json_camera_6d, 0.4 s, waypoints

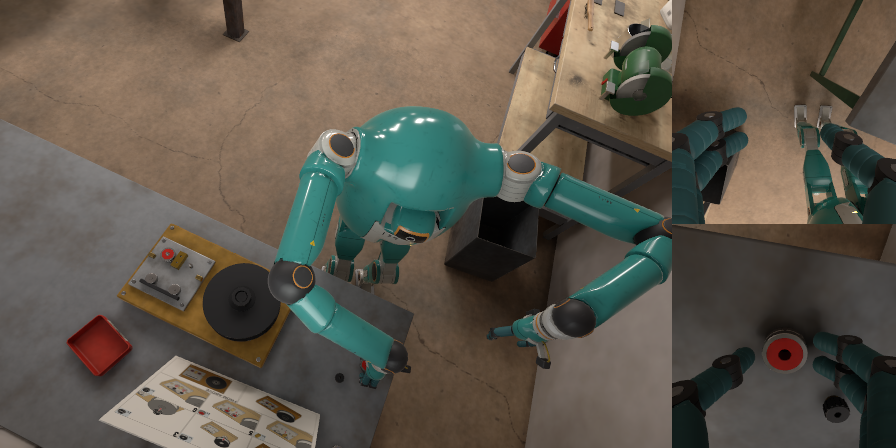R 92 396 1034, -14 42 90, -21 87 -44, 49, tips 0 -34 146, 12 32 147, -12 32 147. L 432 288 926, -15 44 89, -99 -12 -11, 62, tips 0 40 146, 12 -39 146, -12 -39 147. Base. Camera 1103, 14 -43 -89
{"right": {"position": [0.092, 0.396, 1.034], "rotation": [0.967, 0.250, 0.039, -0.208, 0.872, -0.443], "gripper": 0.049, "thumb": [0.000, -0.034, 0.146], "index": [0.012, 0.032, 0.147], "middle": [-0.012, 0.032, 0.147]}, "left": {"position": [0.432, 0.288, 0.926], "rotation": [-0.058, 0.891, -0.451, -0.987, -0.118, -0.106], "gripper": 0.062, "thumb": [0.000, 0.040, 0.146], "index": [0.012, -0.039, 0.146], "middle": [-0.012, -0.039, 0.147]}, "base": [0.000, 0.000, 0.000]}

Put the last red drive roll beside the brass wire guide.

{"right": {"position": [0.091, 0.398, 1.038], "rotation": [0.968, 0.250, 0.038, -0.208, 0.871, -0.444], "gripper": 0.048, "thumb": [0.000, -0.032, 0.146], "index": [0.012, 0.031, 0.147], "middle": [-0.012, 0.031, 0.147]}, "left": {"position": [0.432, 0.287, 0.926], "rotation": [-0.058, 0.891, -0.451, -0.987, -0.118, -0.106], "gripper": 0.062, "thumb": [0.000, 0.040, 0.146], "index": [0.012, -0.039, 0.147], "middle": [-0.012, -0.039, 0.147]}, "base": [0.000, 0.000, 0.000]}
